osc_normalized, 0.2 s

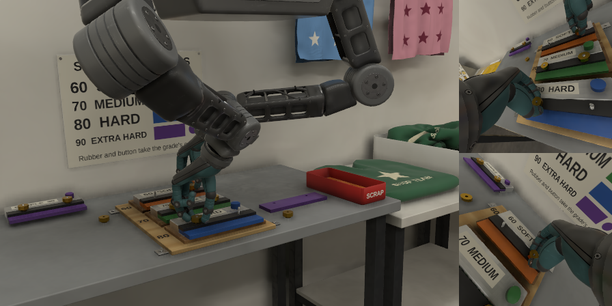R 280 -36 902, -1 1 -100, 97 23 -1, 17, tips 15 30 124, 24 62 125, 6 62 125, -10 43 56. L 60 86 902, 0 0 -100, -88 -48 1, 21, tips 15 -29 125, 23 -64 125, 6 -65 126, -10 -40 66. Base. Camera -773 578 1236, 80 -56 -21, -58 -82 -3

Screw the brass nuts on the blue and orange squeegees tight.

[-0.002, -0.001, 0.000, -0.002, -0.004, 0.217, 0.67, -0.008, -0.052, 0.010, 0.007, 0.028, 0.008, 0.001, 0.031, 0.009, 0.000, 0.000, 0.000, -0.002, -0.002, 0.001, 0.004, 0.001, -0.210, 0.94, 0.003, -0.049, -0.013, 0.000, 0.024, -0.007, 0.000, 0.024, -0.012, 0.000, 0.000, -0.016, 0.000, 0.000, 0.000]
